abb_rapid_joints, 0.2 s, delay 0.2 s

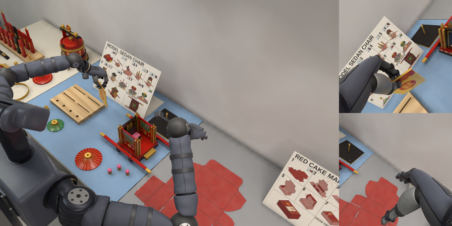R joints 74 59 -45 111 66 -95 40, 540 -300 372, 0 0 -100, 100 0 0, 96, tips 15 -12 123, 21 106 124, 4 106 125, -13 107 122, -28 104 102. L joints 80 60 -81 86 82 -52 4, 634 330 219, 2 0 -100, -92 38 -2, 0, tips 15 -39 125, 24 -55 125, 7 -54 126, -10 -42 56, -22 -41 51. Torso joints 740. Camera -124 -688 1353, 55 41 -73, 64 -77 6
T_ROB_R: MoveAbsJ [73.8,59.0,-45.2,110.6,65.8,-95.0,40.2], vmax, fine, tool0;
T_ROB_R: g_MoveTo 96.0;
T_ROB_R: Set_thumb [15.0,-12.0,123.1];
T_ROB_R: Set_index [21.1,105.6,124.2];
T_ROB_R: Set_middle [4.0,106.3,125.3];
T_ROB_R: Set_ring [-12.5,106.7,121.6];
T_ROB_R: Set_little [-28.2,104.4,102.2];
T_ROB_L: MoveAbsJ [80.1,59.8,-80.6,85.7,82.3,-52.4,3.9], vmax, fine, tool0;
T_ROB_L: g_MoveTo 0.3;
T_ROB_L: Set_thumb [15.0,-39.3,124.9];
T_ROB_L: Set_index [23.9,-55.0,125.2];
T_ROB_L: Set_middle [7.2,-54.1,126.1];
T_ROB_L: Set_ring [-10.3,-41.8,56.5];
T_ROB_L: Set_little [-21.8,-41.5,51.3];
Set_torso [740.0];

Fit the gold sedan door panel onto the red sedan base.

T_ROB_R: MoveAbsJ [73.4,59.2,-45.2,110.8,65.7,-94.5,40.3], vmax, fine, tool0;
T_ROB_L: MoveAbsJ [82.5,53.7,-78.0,88.1,89.6,-57.2,-6.6], vmax, fine, tool0;
T_ROB_L: g_MoveTo 0.5;
T_ROB_L: Set_thumb [15.8,-53.2,120.0];
T_ROB_L: Set_index [22.1,-49.2,122.7];
T_ROB_L: Set_middle [5.6,-46.3,122.9];
T_ROB_L: Set_ring [-10.7,-42.1,56.2];
T_ROB_L: Set_little [-21.1,-40.7,51.9];
Set_torso [743.0];
